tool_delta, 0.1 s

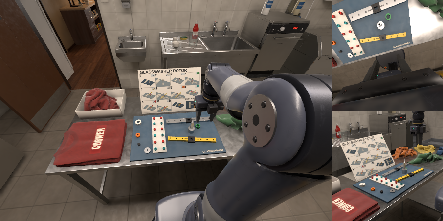R 171 456 403, 0 100 -1, 100 0 10, 51. Base. Head -6 45. Camera 706, 0 71 71, 100 0 0

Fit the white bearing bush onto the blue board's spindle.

R529453526501501500500 B500500500
